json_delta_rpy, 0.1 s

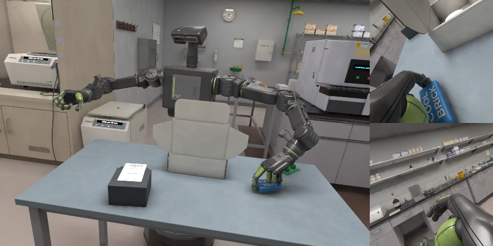R 591 -323 1080, 73 60 -34, 69 -63 36, 39, tips 15 20 124, 24 74 125, 6 74 125, -10 40 66, -21 39 60. L 484 470 873, 1 0 -100, -54 84 -1, 85, tips 15 2 125, 24 -98 126, 6 -97 125, -10 -40 59, -21 -40 54. Base. Camera 1303 384 1342, -91 -28 -31, -32 95 7

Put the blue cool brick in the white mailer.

{"right": {"position": {"x": 0.4, "y": 0.1, "z": -0.1}}, "left": {"position": {"x": -13.8, "y": -7.3, "z": 9.4}, "rotation": {"roll": -0.1, "pitch": -0.4, "yaw": 2.4}, "grip": 0.73}}
